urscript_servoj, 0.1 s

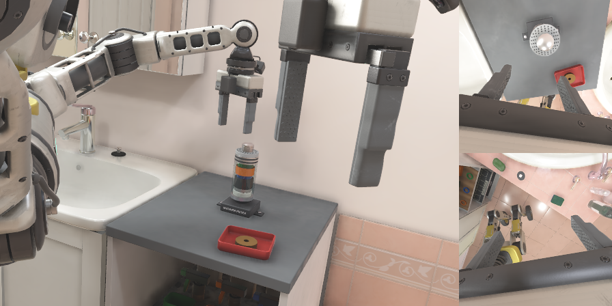R joints 5 134 23 96 -41 107 -159, 310 -348 363, 0 0 -100, 0 -100 0, 110. L joints 116 44 -100 69 104 -104 -134, 518 319 226, 1 1 -100, 37 -93 0, 76. Torso joints 370. Base. Camera 96 -659 453, 38 89 -27, 93 -36 11
servoj([0.0791, 2.3329, 0.4047, 1.6696, -0.7200, 1.8620, -2.7759]) # right
rq_move(0) # right
servoj([2.0260, 0.7730, -1.7538, 1.1996, 1.8165, -1.8123, -2.3385]) # left
rq_move(79) # left
set_torso([0.370])
set_base([0.000, 0.000, 0.0000])

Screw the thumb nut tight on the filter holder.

servoj([0.0790, 2.3332, 0.4050, 1.6682, -0.7202, 1.8627, -2.7765]) # right
servoj([2.0888, 0.8708, -1.7807, 1.4093, 1.8670, -1.8148, -2.0731]) # left
rq_move(68) # left
set_base([0.000, 0.000, -0.0002])
